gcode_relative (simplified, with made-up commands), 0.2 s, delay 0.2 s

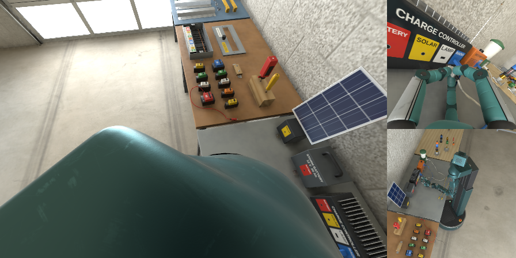R 304 -411 52, 24 -97 -5, -97 -24 7, 5, tips 0 -9 150, 10 6 150, -10 6 150. Base. Head 41 64. Camera 76 41 720, 33 29 -90, 66 -75 0

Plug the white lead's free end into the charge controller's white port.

G91 G1 X7.3 Y-4.7 Z-0.1 A0.0 B0.0 C0.0 S10.8
